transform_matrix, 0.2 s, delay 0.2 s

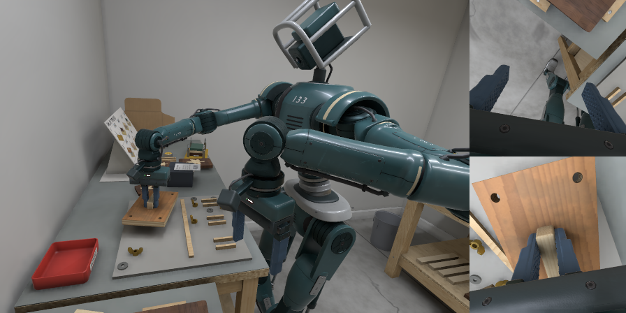R 549 -18 82, 0 0 -100, 96 -27 0, 20. L 354 384 197, -2 0 -100, 36 -93 -1, 92. Base. Camera 515 732 498, -28 -91 -32, -96 27 7
right matrix: 0.272 0.962 0.001 0.549 0.962 -0.272 0.002 -0.018 0.002 0.000 -1.000 0.082; gripper: 0.020
left matrix: 0.932 0.363 -0.021 0.354 0.363 -0.932 0.001 0.384 -0.019 -0.009 -1.000 0.197; gripper: 0.092
base: 0.000 0.000 0.000

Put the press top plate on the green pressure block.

right matrix: 0.339 0.941 0.000 0.548 0.941 -0.339 0.002 -0.032 0.002 -0.001 -1.000 0.089; gripper: 0.010
left matrix: 0.932 0.363 -0.022 0.355 0.363 -0.932 0.001 0.385 -0.020 -0.009 -1.000 0.197
